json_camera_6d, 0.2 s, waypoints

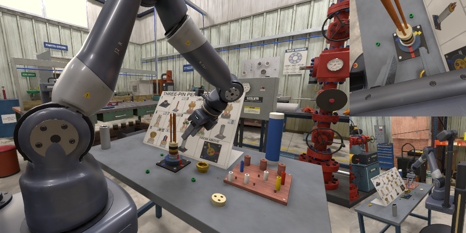R 54 68 605, -48 69 55, 65 -14 75, 44. Base. Camera 319, -1 -98 -18
{"arm": {"position": [0.054, 0.068, 0.605], "rotation": [-0.593, -0.713, 0.375, 0.646, -0.143, 0.750], "gripper": 0.044}, "base": [0.000, 0.000, 0.000]}

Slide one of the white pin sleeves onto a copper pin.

{"arm": {"position": [0.094, 0.076, 0.577], "rotation": [-0.650, -0.645, 0.401, 0.619, -0.144, 0.772], "gripper": 0.025}, "base": [0.000, 0.000, 0.000]}
